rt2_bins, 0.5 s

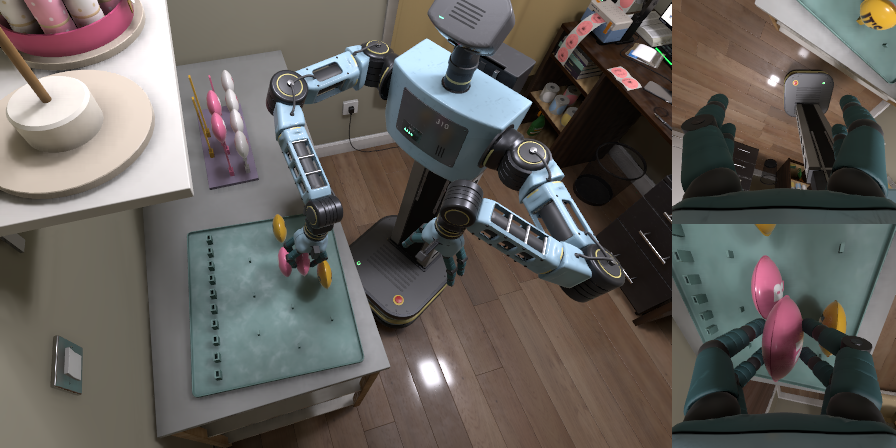R 515 -44 159, 22 -14 -97, -82 52 -26, 34, tips 19 -25 130, 19 25 131, -19 25 131, -19 -24 131. L 344 222 320, 0 0 -100, 0 -100 0, 112, tips 19 66 131, 19 -66 131, -19 -66 131, -19 66 131. Base. Camera 817 348 1157, -38 -35 -86, -72 70 3

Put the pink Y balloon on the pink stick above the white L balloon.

0 109 82 146 128 130 130 213 128 128 128 128 128 128 128 128 128 128 128 128 128 128 128 128 128 128 0 128 128 128 128 128 128 128 128 128 128 128 128 128 128 128
